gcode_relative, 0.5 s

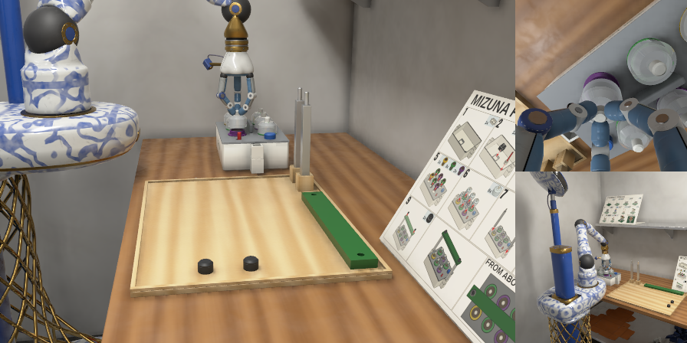R 476 148 144, 0 -3 -100, 93 37 -1, 9, tips 0 -13 146, 11 6 145, -11 5 145. Base. Camera 315 -1283 394, 14 95 -28, 99 -15 0

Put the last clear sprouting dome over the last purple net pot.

G91 G1 X0.1 Y-0.3 Z-19.2 A-0.3 B0.0 C0.0 S0.0
